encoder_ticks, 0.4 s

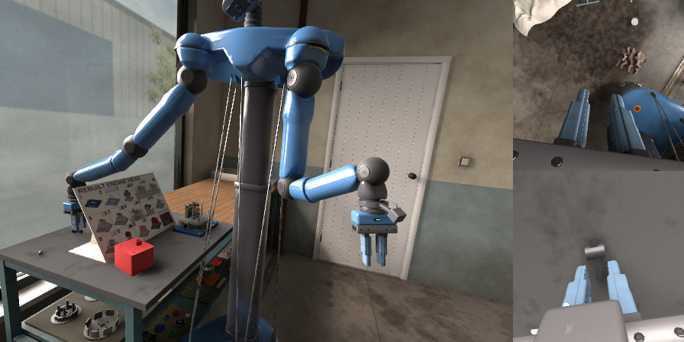R joints 77 34 32 0 -67 8, 194 -710 33, 0 1 -100, -100 -9 0, 23. L joints 51 -8 125 -1 -107 144, 286 471 226, 10 14 -98, 26 -96 -11, 24. Torso joints 834. Base. Camera 924 349 527, -94 -31 -17, -32 94 8
2925,2435,2415,2048,1289,2134,23,2625,1961,3466,2042,832,3686,24,834,0,0,2048

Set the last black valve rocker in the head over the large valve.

2924,2471,2309,2048,1360,2134,23,2626,1961,3466,2042,833,3685,24,834,0,0,2048
